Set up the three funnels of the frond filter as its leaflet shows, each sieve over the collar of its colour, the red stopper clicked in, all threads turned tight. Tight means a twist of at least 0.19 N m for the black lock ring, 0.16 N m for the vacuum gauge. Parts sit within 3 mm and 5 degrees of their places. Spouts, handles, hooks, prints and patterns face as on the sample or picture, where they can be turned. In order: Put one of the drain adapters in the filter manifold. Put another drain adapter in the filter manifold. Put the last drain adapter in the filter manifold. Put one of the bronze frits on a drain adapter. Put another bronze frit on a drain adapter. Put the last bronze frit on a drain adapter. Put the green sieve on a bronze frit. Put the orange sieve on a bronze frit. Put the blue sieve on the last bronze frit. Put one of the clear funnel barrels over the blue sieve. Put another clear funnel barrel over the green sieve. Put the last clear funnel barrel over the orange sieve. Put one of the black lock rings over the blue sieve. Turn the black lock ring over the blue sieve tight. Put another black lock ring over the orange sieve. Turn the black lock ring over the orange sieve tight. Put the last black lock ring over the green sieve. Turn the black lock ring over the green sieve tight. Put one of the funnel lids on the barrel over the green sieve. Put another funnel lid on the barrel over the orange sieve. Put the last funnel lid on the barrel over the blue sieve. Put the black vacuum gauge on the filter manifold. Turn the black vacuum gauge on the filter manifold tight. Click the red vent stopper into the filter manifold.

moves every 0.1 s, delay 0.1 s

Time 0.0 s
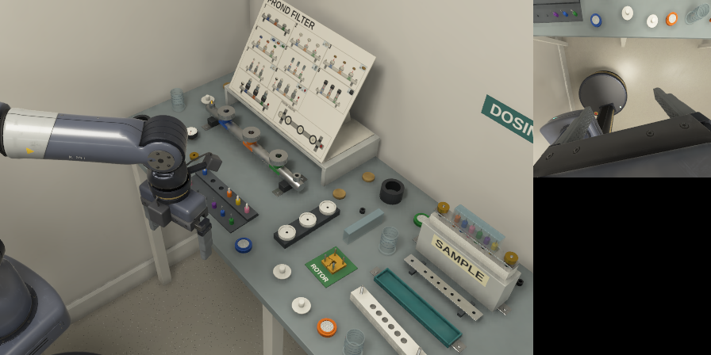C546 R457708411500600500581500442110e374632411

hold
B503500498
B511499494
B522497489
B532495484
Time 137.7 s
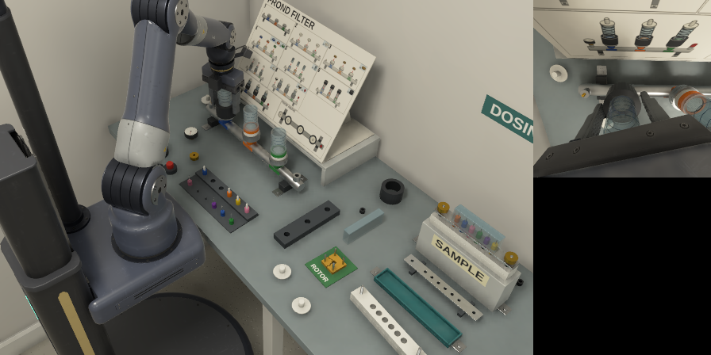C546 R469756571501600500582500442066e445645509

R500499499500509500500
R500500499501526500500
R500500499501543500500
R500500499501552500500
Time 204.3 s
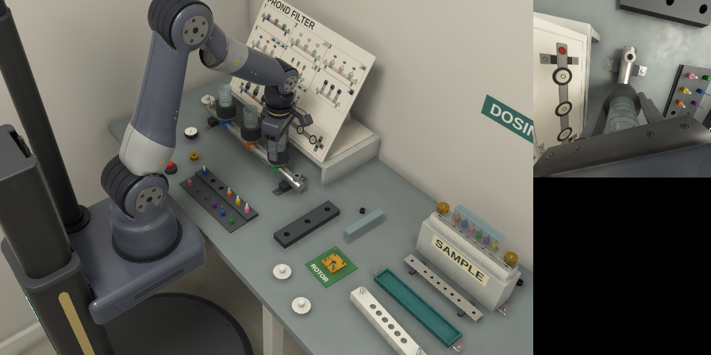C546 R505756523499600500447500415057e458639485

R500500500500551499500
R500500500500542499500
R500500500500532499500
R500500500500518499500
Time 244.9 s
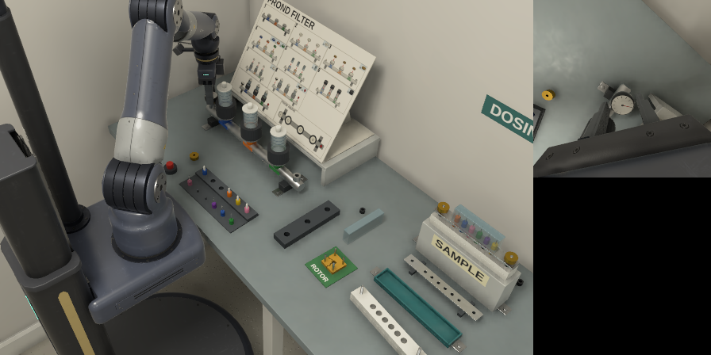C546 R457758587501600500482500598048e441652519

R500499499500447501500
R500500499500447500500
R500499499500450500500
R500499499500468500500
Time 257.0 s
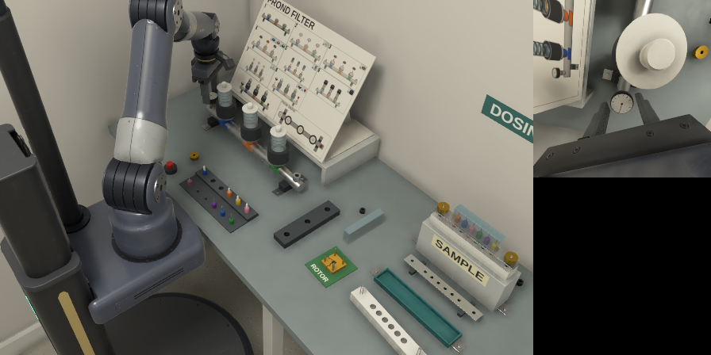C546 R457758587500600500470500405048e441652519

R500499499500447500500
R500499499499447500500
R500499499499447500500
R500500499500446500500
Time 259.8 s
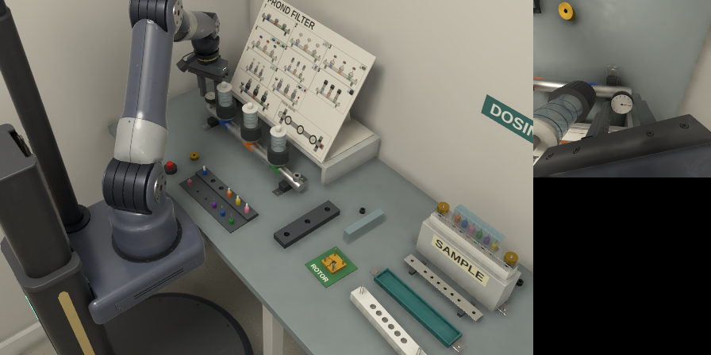C546 R458758587500600500419500558039e441652519

R500500499500552500500
R500500499501555500500
R500500499501554500500
R500500499500553500500
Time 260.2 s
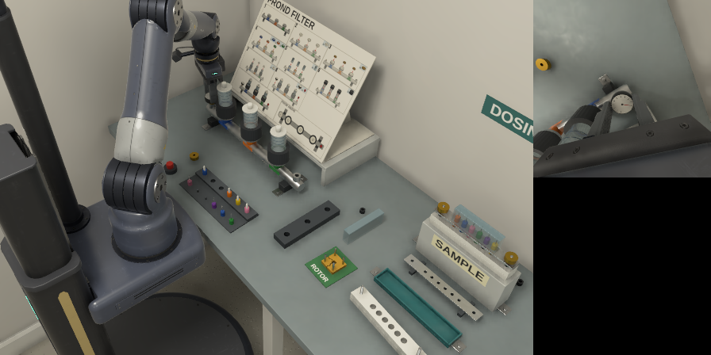C546 R458758587500600500483500599038e441652519

R500500499501554500500
R500500499501555500500
R500500499501555500500
R500500499501555499500
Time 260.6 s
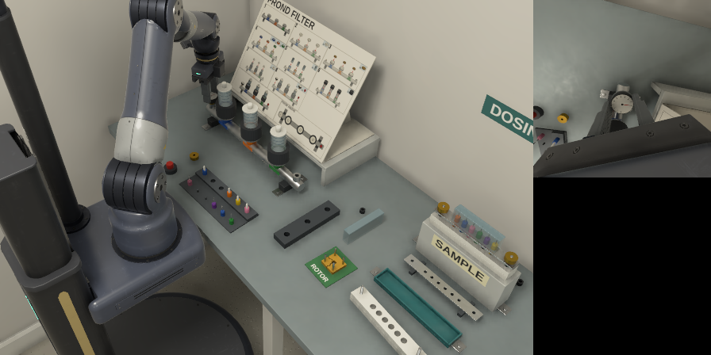C546 R457758587500600500551500586038e441652519

R500500499501555499500
R500500498501553499500
R500500498501554499500
R500500498500554499500
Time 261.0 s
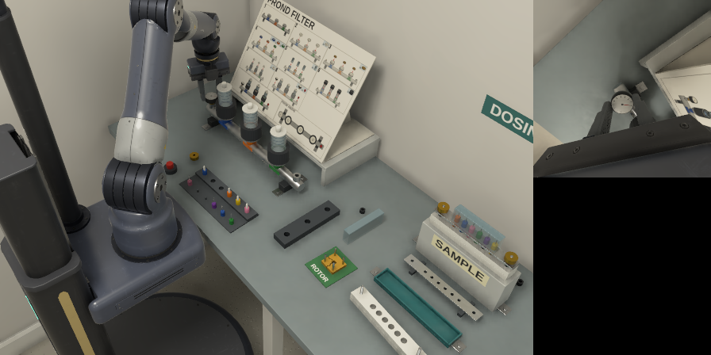C546 R458758587500600500598500521038e441652519

R499500498500554499500
R499500498500554499500
R499500498500555499500
R499500498500555499500
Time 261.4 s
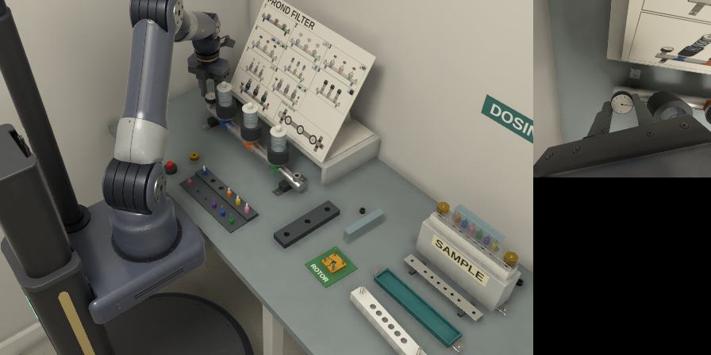C546 R458758587500600500577500436038e441652519

R499500498500555500500
R499500499500555500500
R499500499500555500500
R499500499500554500500
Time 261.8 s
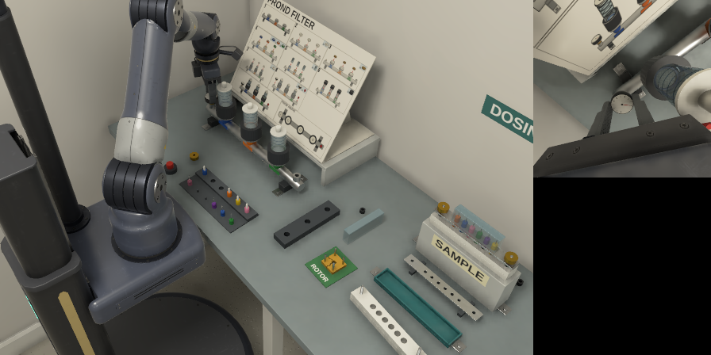C546 R458758587500600500516500401038e441652519

R499500499500554500500
R499500499501554500500
R499500499501554500500
R499500499501553500500
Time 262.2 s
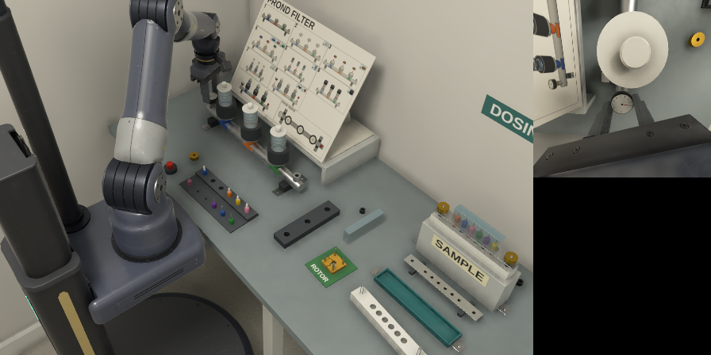C546 R458758587500600500431500428038e441652519

R499500499501554500500
R499500499501551499500
R499500499500532499500
hold
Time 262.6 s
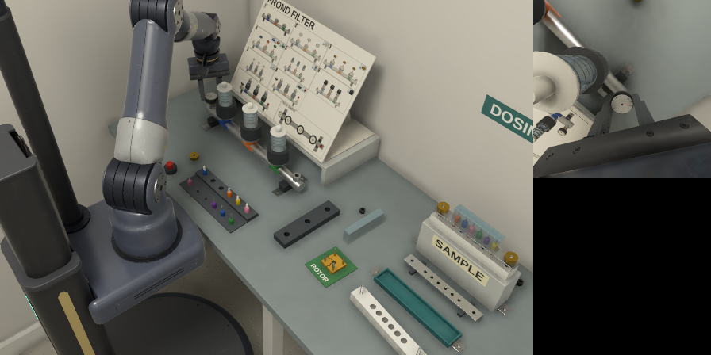C546 R458758587500600500401500488038e441652519

hold
R499500499500500500500
hold
hold
R499500499500494500510
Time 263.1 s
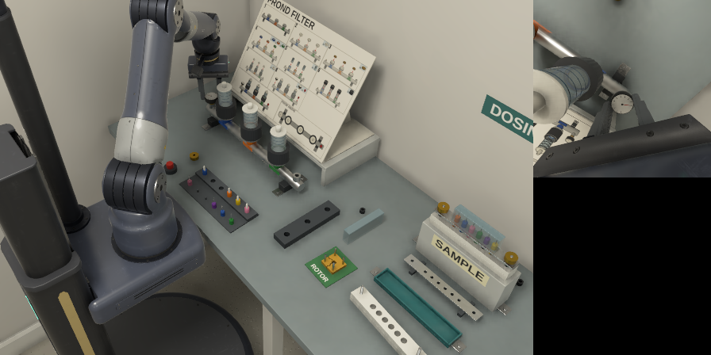C546 R458758587500600500400500499038e441652519

R499499499500485500500
R499499499500469500500
R500499499500455500500
R501499499500448500500
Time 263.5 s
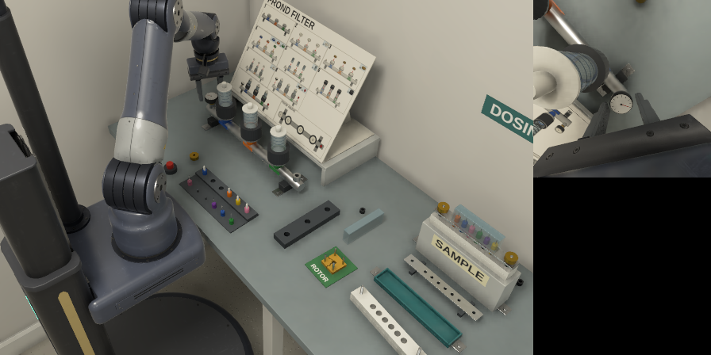C546 R457758587500600500409500458048e441652519

R501499499500446500500
R500499499500447500500
R500499499500446500500
R500499499500447501500
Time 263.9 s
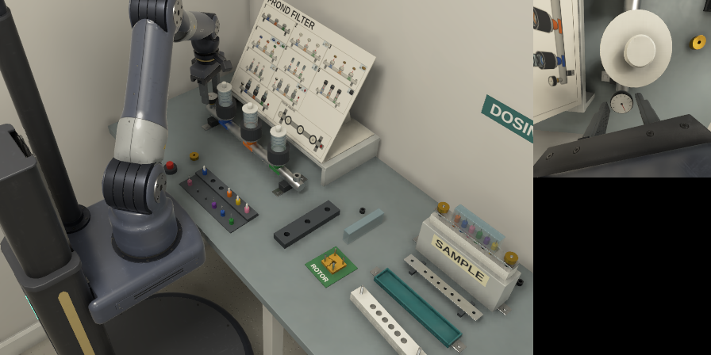C546 R457758587501600500459500409048e441652519

R500499499500448501500
R500499499500447500500
R500499499500447500500
R500500499499448500500
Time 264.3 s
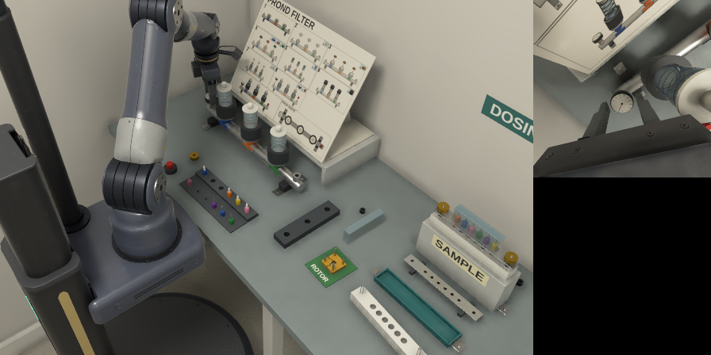C546 R457758587500600500537500407048e441652519

R500500499499448500500
R500499499500446500500
R500499499500447500500
R500499499500447500500
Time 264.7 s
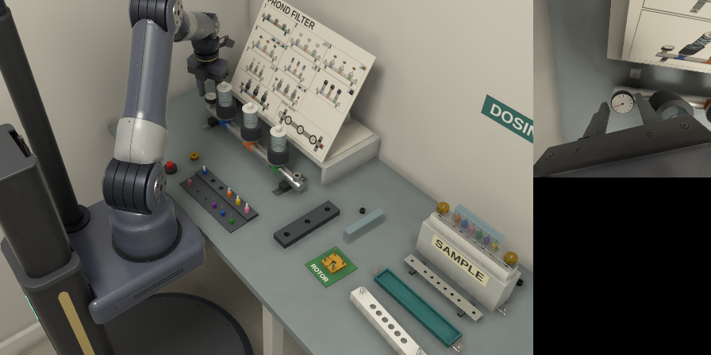C546 R457758587500600500596500471048e441652519

R500499499499447500500
R500499498499448500500
R500500499500448501500
R500499499500447501500
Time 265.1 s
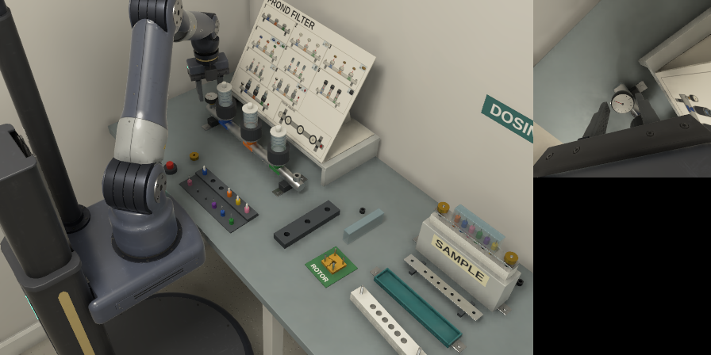C546 R457758587500600500588500548048e441652519

R500499499500447500500
R500499499500447500500
R500500499500447500500
R500499499500448500500
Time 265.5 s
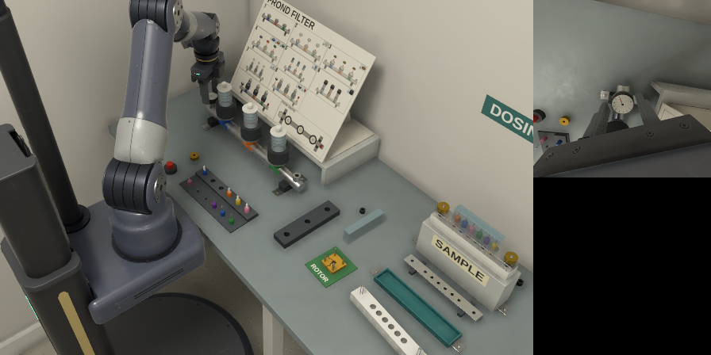C546 R457758587500600500527500596048e441652519

R500499499500447500500
R500499499500448500500
R500500499500452500500
R500499499500469500500
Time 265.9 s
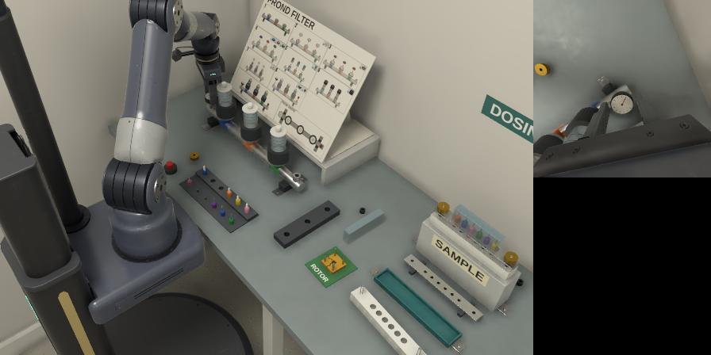C546 R457758587500600500460500591048e441652519

R500499499500489500500
hold
hold
R500499499500503500480
